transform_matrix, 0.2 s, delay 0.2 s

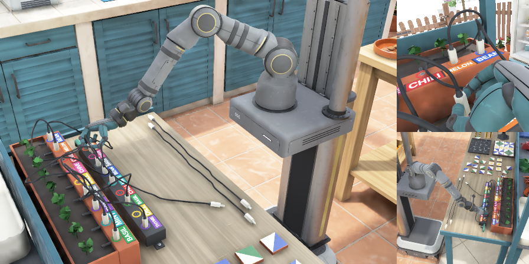R 662 -125 68, 59 56 -59, 70 -72 2, 2, tips 15 29 90, 15 48 92, 5 38 52. Base. Camera 954 982 841, -44 -72 -54, -85 52 0
matrix: 0.410 0.696 0.589 0.662 0.419 -0.718 0.557 -0.125 0.810 0.019 -0.585 0.068; gripper: 0.002; thumb: 0.015 0.029 0.090; index: 0.015 0.048 0.092; middle: 0.005 0.038 0.052
base: 0.000 0.000 0.000

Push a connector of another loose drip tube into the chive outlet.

matrix: 0.346 0.693 0.632 0.661 0.395 -0.719 0.572 -0.125 0.851 0.052 -0.522 0.054; gripper: 0.000; thumb: 0.017 0.045 0.081; index: 0.019 0.033 0.082
